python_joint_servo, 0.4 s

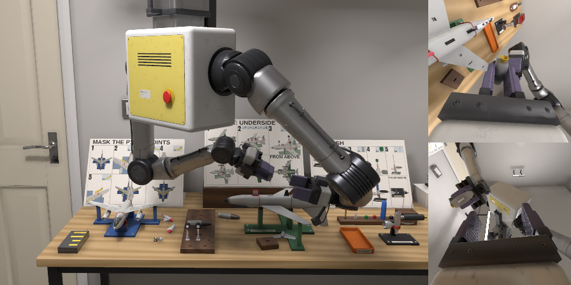R joints 20 46 -54 85 -36 105 -120, 290 -225 222, -68 70 21, -73 -67 -14, 78. L joints 2 13 -63 124 -16 -55 -93, 301 -103 239, 63 -63 -46, -4 -61 79, 20. Torso joints 692. Base. Camera -791 -967 643, 68 70 -21, 72 -69 0
right.servo_j([0.352, 0.800, -0.947, 1.487, -0.622, 1.832, -2.088])
right.gripper.move(0.078)
left.servo_j([0.033, 0.223, -1.103, 2.163, -0.274, -0.957, -1.618])
left.gripper.move(0.020)
torso.move(0.692)
base.move(0.000, 0.000, 0.000)

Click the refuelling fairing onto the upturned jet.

right.servo_j([0.353, 0.802, -0.947, 1.491, -0.620, 1.831, -2.085])
left.servo_j([0.327, 0.339, -1.133, 2.312, 0.150, -1.500, -1.944])
left.gripper.move(0.000)
torso.move(0.691)
